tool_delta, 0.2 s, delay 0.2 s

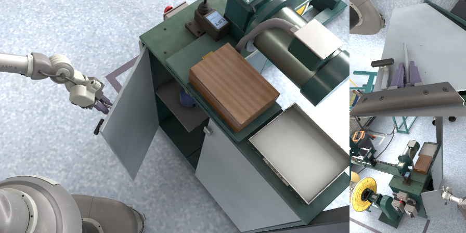R -237 972 437, 47 87 -18, 36 0 93, 16. Camera 1316, 0 92 39, 100 0 0

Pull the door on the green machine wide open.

R580534455520500535484
